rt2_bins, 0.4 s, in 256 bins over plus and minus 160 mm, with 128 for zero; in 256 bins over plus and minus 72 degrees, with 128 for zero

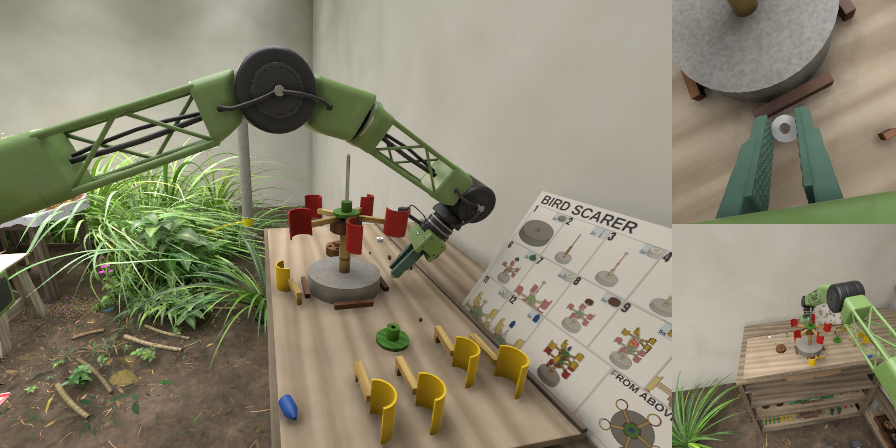R 986 54 47, -57 23 -79, 36 93 0, 20. Base. Camera 616 -593 413, 31 90 -32, 95 -32 3

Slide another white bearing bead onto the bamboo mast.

0 133 163 199 128 128 128 255 128 128 128
